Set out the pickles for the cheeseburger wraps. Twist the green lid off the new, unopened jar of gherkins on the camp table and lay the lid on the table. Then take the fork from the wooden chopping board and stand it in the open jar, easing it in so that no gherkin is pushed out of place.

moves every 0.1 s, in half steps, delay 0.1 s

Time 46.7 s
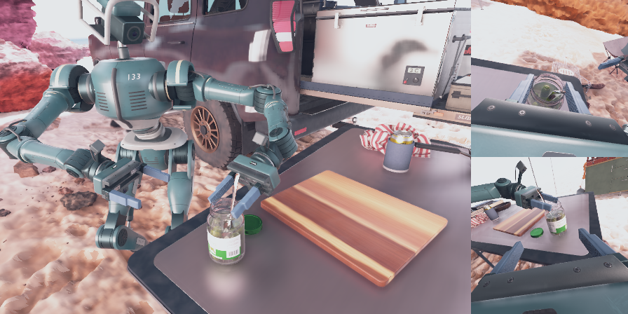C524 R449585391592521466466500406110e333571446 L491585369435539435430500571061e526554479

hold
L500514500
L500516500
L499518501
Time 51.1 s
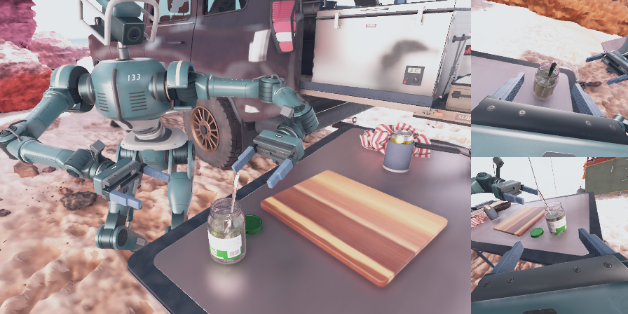C524 R449585391592521466466500406110e333571446 L507575385435538435429500571095e531549495

hold
hold
hold
hold
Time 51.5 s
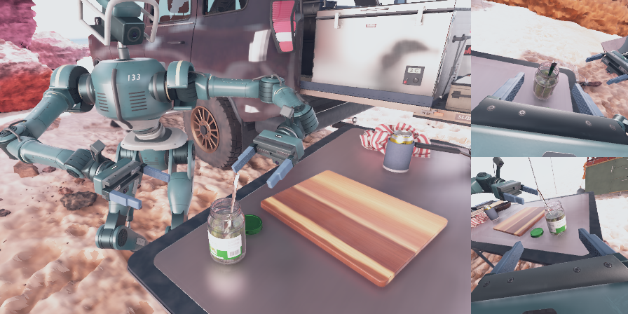C524 R449585391592521466466500406110e333571446 L507575385435538435429500571095e531549495

hold
hold
hold
hold
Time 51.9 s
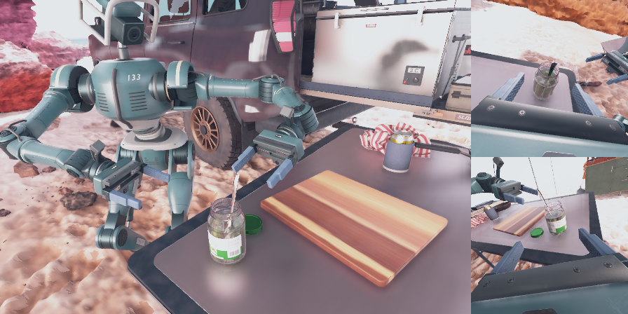C524 R449585391592521466466500406110e333571446 L507575385435538435429500571095e531549495

hold
hold
hold
hold
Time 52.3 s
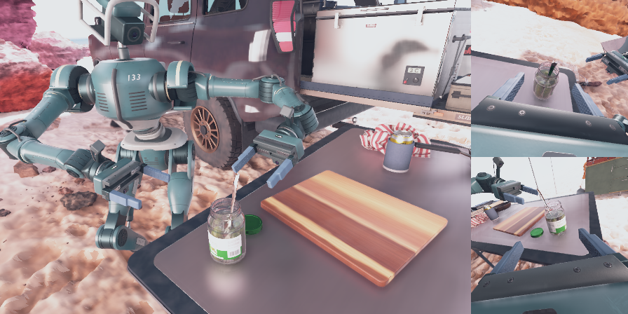C524 R449585391592521466466500406110e333571446 L507575385435538435429500571095e531549495

hold
hold
hold
hold
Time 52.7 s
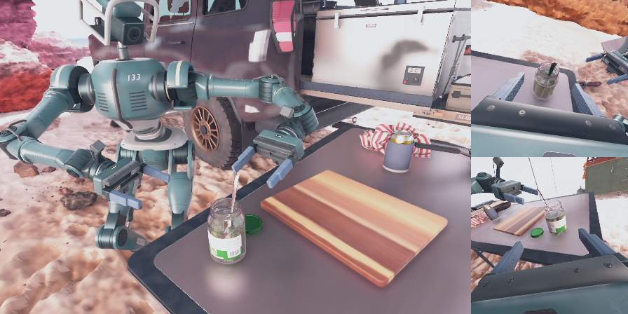C524 R449585391592521466466500406110e333571446 L507575385435538435429500571095e531549495

done
